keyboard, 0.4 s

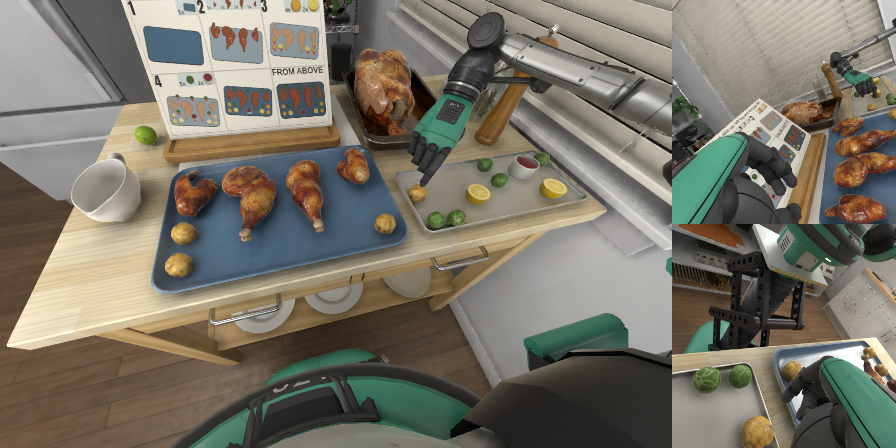R 203 331 367, 0 100 0, -56 0 -83, 31, tips 15 15 124, 15 78 125, 6 44 74, -10 40 66, -22 39 60. L -452 134 312, 42 90 10, -68 39 -62, 14, tips 15 -32 124, 24 -62 125, 6 -61 125, -10 -40 66, -21 -39 60. Base. Head -14 49. Camera 414, 2 82 58, 100 -2 0

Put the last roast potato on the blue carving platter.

R> a1 f11 w3 q9 z4 thumb 0 -3 0 index 0 3 0
